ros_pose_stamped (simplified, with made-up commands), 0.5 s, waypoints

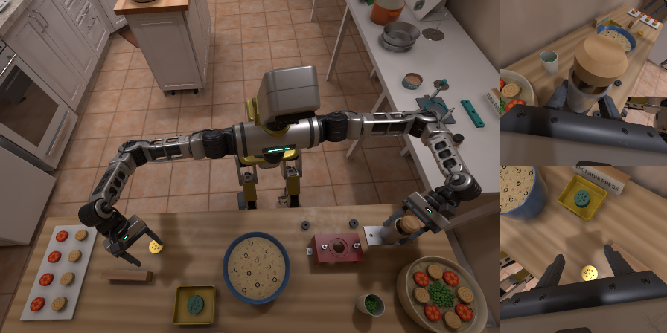R 384 -466 147, 39 33 -86, 64 -76 0, 74. L 441 284 191, 33 -75 -58, -91 -40 0, 51. Base. Camera 559 -128 911, -49 2 -87, 13 99 -5
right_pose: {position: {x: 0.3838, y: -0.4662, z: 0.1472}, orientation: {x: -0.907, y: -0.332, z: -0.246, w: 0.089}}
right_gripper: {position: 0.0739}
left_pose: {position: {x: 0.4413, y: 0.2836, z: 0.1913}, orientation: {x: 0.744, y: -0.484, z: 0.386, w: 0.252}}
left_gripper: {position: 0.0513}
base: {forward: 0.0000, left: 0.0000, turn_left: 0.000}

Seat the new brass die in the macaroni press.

right_pose: {position: {x: 0.3444, y: -0.4962, z: 0.0872}, orientation: {x: -0.904, y: -0.340, z: -0.241, w: 0.093}}
left_pose: {position: {x: 0.4407, y: 0.2831, z: 0.1934}, orientation: {x: 0.745, y: -0.485, z: 0.384, w: 0.249}}
left_gripper: {position: 0.0353}
